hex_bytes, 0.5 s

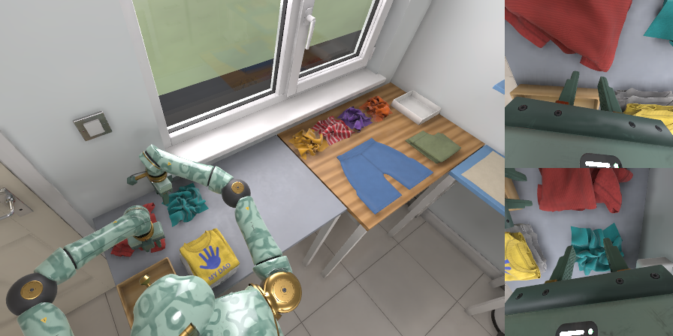R -299 899 547, -7 100 -7, -63 1 78, 48. L -319 986 384, 0 100 0, 91 0 42, 33. Base. Camera 1049, 4 79 61, 100 -5 0

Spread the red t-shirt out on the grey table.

8008008008008008008FB8518278527897EE86CABE800800800
